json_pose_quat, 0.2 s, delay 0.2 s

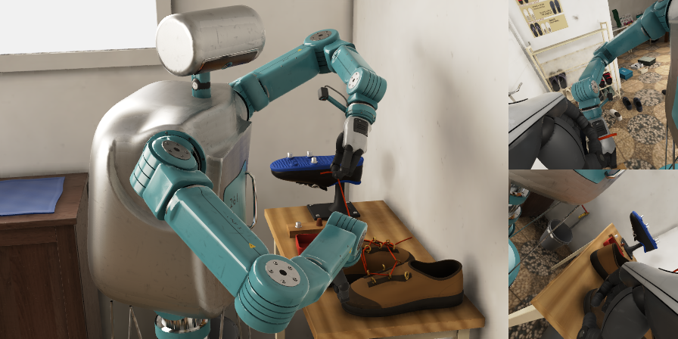R 364 -33 85, 19 7 -98, -34 94 0, 4, tips 18 33 106, 18 61 108, 6 43 74. L 337 59 315, -39 -14 -91, -34 94 0, 0, tips 18 -40 107, 19 -51 108, 7 -45 63. Base. Camera 469 -1337 817, -20 92 -32, 98 21 -2
{"right": {"position": [0.364, -0.033, 0.085], "rotation": [0.101, -0.172, 0.980, 0.017], "gripper": 0.004, "thumb": [0.018, 0.033, 0.106], "index": [0.018, 0.061, 0.108], "middle": [0.006, 0.043, 0.074]}, "left": {"position": [0.337, 0.059, 0.315], "rotation": [0.211, 0.167, -0.962, 0.037], "gripper": 0.000, "thumb": [0.018, -0.040, 0.107], "index": [0.019, -0.051, 0.108], "middle": [0.007, -0.045, 0.063]}, "base": [0.000, 0.000, 0.000]}

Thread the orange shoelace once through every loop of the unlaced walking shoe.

{"right": {"middle": [0.006, 0.044, 0.074]}, "left": {"position": [0.329, 0.052, 0.292], "rotation": [0.159, 0.159, -0.974, 0.014], "thumb": [0.019, -0.046, 0.103], "index": [0.020, -0.044, 0.104]}}
